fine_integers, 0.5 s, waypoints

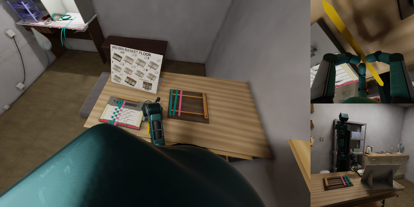R 291 313 43, -2 3 -100, -41 -91 -2, 13, tips 0 -13 135, 16 9 137, -11 6 135. Base. Head 44 58. Camera 79 48 766, 38 37 -85, 70 -71 0
29146,31272,4303,-30484,6571,341,1318,0,-1328,13489,1630,941,13713,-1088,628,13477,0,0,0,7757,10157

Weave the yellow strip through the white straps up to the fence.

46468,22136,4697,-30421,6713,165,79,0,-1292,13470,1052,654,13364,-861,528,13340,28,-4,2,7749,10154
